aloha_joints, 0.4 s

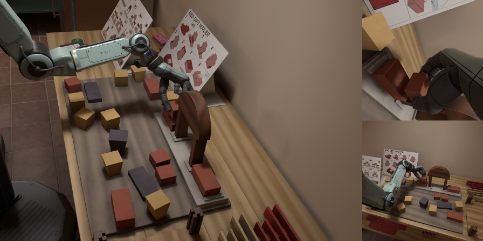R joints -50 19 80 -39 -64 -1, 586 382 131, 44 -46 -77, 72 69 -1, 48, tips 20 22 148, 31 90 150, 8 90 150, -13 52 67. Torso joints 765. Base. Camera 941 -586 926, -25 73 -64, 90 41 12
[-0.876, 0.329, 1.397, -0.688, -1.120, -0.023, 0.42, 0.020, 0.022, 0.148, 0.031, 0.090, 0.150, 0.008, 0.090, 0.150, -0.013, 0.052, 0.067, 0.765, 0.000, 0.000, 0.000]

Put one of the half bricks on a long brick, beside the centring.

[-0.873, 0.332, 1.387, -0.686, -1.103, -0.020, 0.29, 0.022, 0.050, 0.142, 0.030, 0.075, 0.147, 0.007, 0.076, 0.146, -0.013, 0.052, 0.067, 0.765, 0.000, 0.000, 0.000]
